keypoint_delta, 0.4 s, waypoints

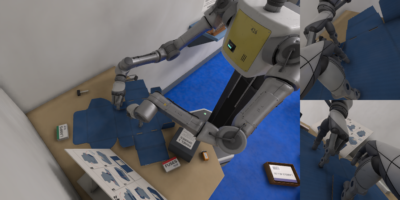R -138 776 582, -5 81 -59, -7 -59 -80, 29, tips 15 20 122, 17 82 124, 7 47 80, -11 44 71. L -43 796 525, 0 100 0, 58 0 -82, 50, tips 11 -6 134, 16 -97 135, 7 -47 80, -11 -43 71. Base. Camera 814, 3 77 64, 100 -4 0

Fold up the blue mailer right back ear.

R494482518500502505499497497t500499500i500500500m500500500r500499500 L502507499501499497497499505t500500500i500498501m500500500r500500500 B500500500
